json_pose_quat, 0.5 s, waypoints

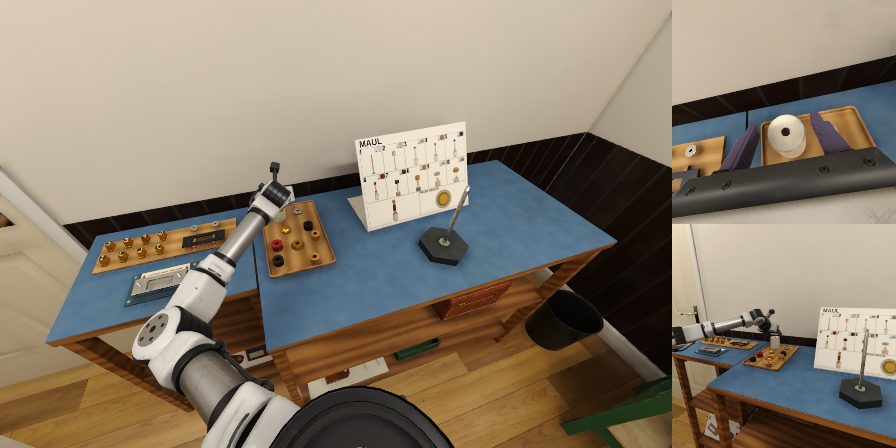R 867 375 96, 68 40 -62, 52 -85 1, 71. Base. Head 13 44. Camera 250 19 633, 70 16 -69, 23 -97 0
{"arm": {"position": [0.867, 0.375, 0.096], "rotation": [0.114, -0.865, -0.245, -0.423], "gripper": 0.071}, "base": [0.000, 0.000, 0.000], "head": [0.230, 0.767]}

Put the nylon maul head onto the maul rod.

{"arm": {"position": [0.872, 0.380, 0.057], "rotation": [0.118, -0.863, -0.243, -0.427]}, "head": [0.229, 0.767]}
